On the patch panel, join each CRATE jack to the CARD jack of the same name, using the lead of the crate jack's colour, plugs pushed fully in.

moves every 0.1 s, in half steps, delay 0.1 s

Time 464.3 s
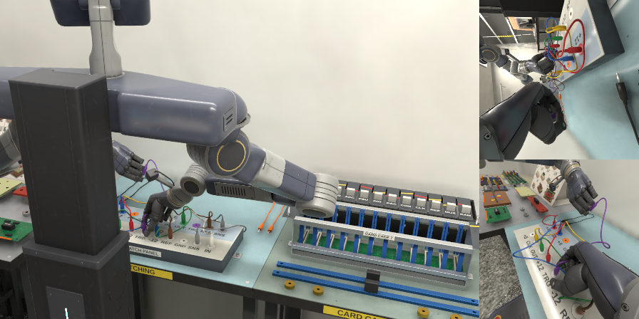C523 R439688558455587479463504593015t515527625i515569626m506543574r490540566l479539561e548643521 L429677615574561527466500594000t518463606i519449608m506456567r490458560l479459554e342642565

R508466500i500497500l501500500
R523446503m501500500l501500499e524452513
R535428507i500498499l500500499
R542422520497502503500l500500499
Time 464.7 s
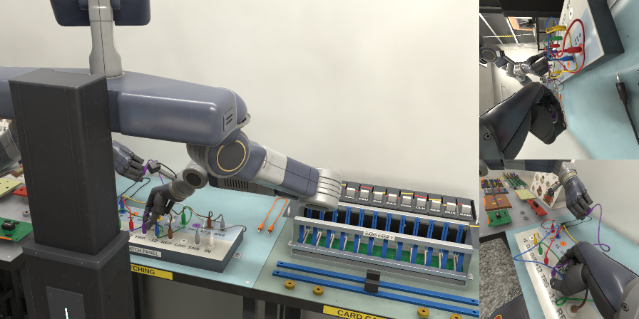C523 R442681558455587479463504593012t515528625i515566626m506543574r490540566l479539561e550637522 L429677615574561527466500594000t518463606i519449608m506456567r490458560l479459554e342642565

R541428538496504507500l500500499
R527452567494508511500m499500500
R508478591491512514500i500501501e494476528
R498494600490514516500
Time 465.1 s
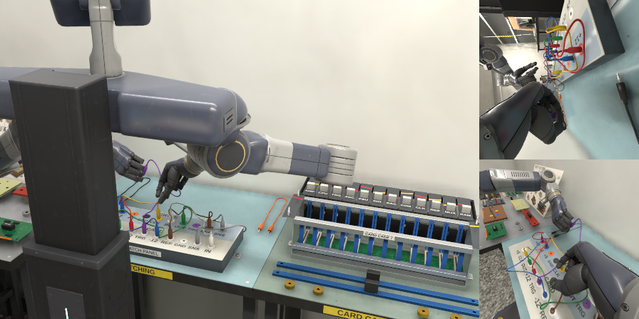C523 R449667565452585478465504594011t515528625i515565625m507543574r490540566l479539560e557623523 L429677615574561527466500594000t518463606i519449608m506456567r490458560l479459554e342642565

R495500603489514517500i500501500
R494502602489514517500 L500498497
R495500600490516516500e466518539
R497500599490516516500e463516539
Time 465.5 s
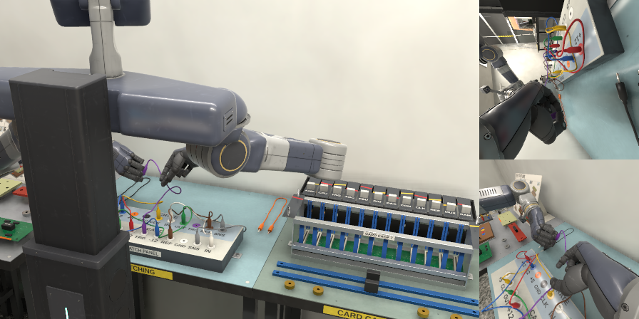C523 R448665591439575477475509596012t515528625i515565625m506543574r490540566l479539560e551625532 L429677615574561527466500594000t518463606i519449608m506456567r490458560l479459554e342642564

R494504596490514516500e459518541
R486514585491512514500
R476522566494510511500
R466532537497508506500
